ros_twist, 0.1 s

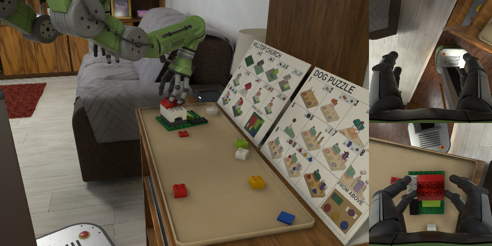R 477 -53 102, -38 5 -93, 15 99 -1, 76, tips 19 -46 146, 18 46 146, -18 37 146, -18 -38 147. L 393 321 189, 0 0 -100, 0 -100 0, 126, tips 18 74 147, 18 -74 147, -18 -74 147, -18 74 147. Base. Camera -147 -1058 523, 52 75 -41, 83 -56 0

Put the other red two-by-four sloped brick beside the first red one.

right_twist: {linear: {x: -0.004, y: -0.001, z: -0.009}, angular: {x: 0.00, y: 0.00, z: 0.00}}
right_gripper: {position: 0.076}
right_thumb: {thumb_x: 0.000, thumb_y: 0.000, thumb_z: 0.000}
right_index: {index_x: 0.000, index_y: 0.000, index_z: 0.000}
right_middle: {middle_x: 0.000, middle_y: 0.000, middle_z: 0.000}
right_ring: {ring_x: 0.000, ring_y: 0.000, ring_z: 0.000}
left_twist: {linear: {x: 0.000, y: 0.000, z: 0.000}, angular: {x: 0.00, y: 0.00, z: 0.00}}
left_gripper: {position: 0.126}
left_thumb: {thumb_x: 0.000, thumb_y: 0.000, thumb_z: 0.000}
left_index: {index_x: 0.000, index_y: 0.000, index_z: 0.000}
left_middle: {middle_x: 0.000, middle_y: 0.000, middle_z: 0.000}
left_ring: {ring_x: 0.000, ring_y: 0.000, ring_z: 0.000}
cmd_vel: {linear: {x: 0.000, y: 0.000}, angular: {z: 0.00}}
